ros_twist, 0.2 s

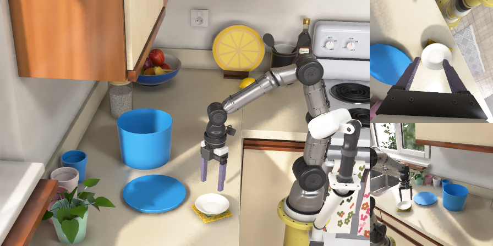R 305 70 95, 3 3 -100, -76 64 -1, 62. Camera 244 1577 1101, 9 -88 -47, -99 -10 1

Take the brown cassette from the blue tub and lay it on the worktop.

twist: {linear: {x: 0.147, y: -0.158, z: 0.092}, angular: {x: 0.08, y: -0.12, z: -0.65}}
gripper: {position: 0.080}
